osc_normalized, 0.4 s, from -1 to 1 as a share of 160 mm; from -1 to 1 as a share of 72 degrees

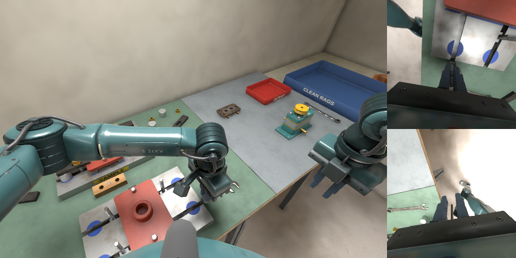R 316 -309 1012, 0 0 -100, -86 -50 0, 20. L 361 -54 922, 0 -1 -100, 88 48 0, 9. Base. Camera 112 -5 1405, 72 -4 -69, -5 -100 0

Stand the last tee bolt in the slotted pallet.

[0.000, 0.000, 0.000, 0.000, 0.000, 0.000, 0.64, 0.001, -0.003, -0.067, 0.003, 0.001, 0.001, 1.00, 0.000, 0.000, 0.000]
